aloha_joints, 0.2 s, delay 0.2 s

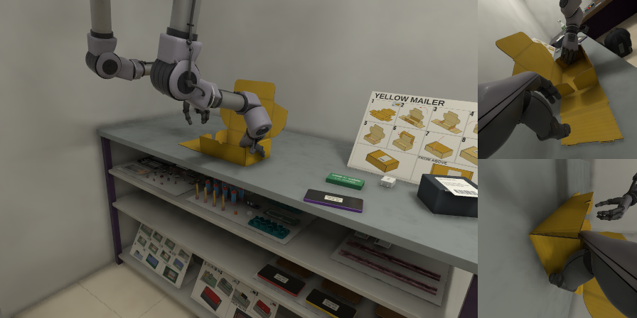R joints -13 -10 90 38 -46 -133, 402 -114 27, 71 -9 -70, 0 99 -12, 14, tips 14 32 124, 22 62 124, 5 60 124, -12 61 121, -32 64 109. L joints -3 16 93 63 -76 -77, 396 227 95, 6 -19 -98, -31 93 -20, 52, tips 15 -13 124, 24 -80 126, 5 -80 125, -11 -40 66, -27 -37 59. Torso joints 646. Base. Camera -478 -776 406, 71 61 -34, 66 -75 3
[-0.044, 0.285, 1.623, 1.107, -1.325, -1.336, 0.54, 0.015, -0.013, 0.124, 0.024, -0.080, 0.126, 0.005, -0.080, 0.125, -0.011, -0.040, 0.066, -0.027, -0.037, 0.059, -0.232, -0.176, 1.570, 0.655, -0.799, -2.323, 0.15, 0.014, 0.032, 0.124, 0.022, 0.062, 0.124, 0.005, 0.060, 0.124, -0.012, 0.061, 0.121, -0.032, 0.064, 0.109, 0.646, 0.000, 0.000, 0.000]

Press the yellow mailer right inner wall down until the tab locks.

[-0.043, 0.283, 1.619, 1.104, -1.325, -1.338, 0.54, 0.015, -0.013, 0.124, 0.024, -0.080, 0.126, 0.005, -0.081, 0.125, -0.012, -0.040, 0.066, -0.027, -0.038, 0.059, -0.234, -0.178, 1.581, 0.649, -0.806, -2.318, 0.39, 0.015, 0.020, 0.124, 0.023, 0.076, 0.126, 0.005, 0.068, 0.125, -0.013, 0.069, 0.121, -0.033, 0.070, 0.109, 0.647, 0.000, 0.000, 0.000]
